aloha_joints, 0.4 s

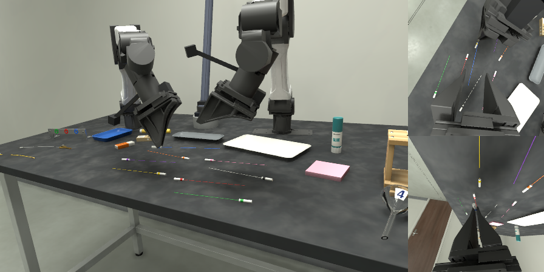R joints 38 44 56 52 73 -55, 486 48 82, 18 51 -84, -97 -5 -24, 5. L joints 1 29 74 74 58 100, 475 164 146, 4 -53 -84, -99 -12 3, 42. Camera 1081 385 280, -90 -33 -27, -33 94 -7
[0.021, 0.498, 1.299, 1.284, 1.009, 1.743, 0.56, 0.656, 0.767, 0.976, 0.905, 1.270, -0.957, 0.07]

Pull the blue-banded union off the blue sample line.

[0.034, 0.498, 1.321, 1.245, 1.009, 1.769, 0.56, 0.709, 0.759, 0.976, 0.888, 1.299, -0.962, 0.05]
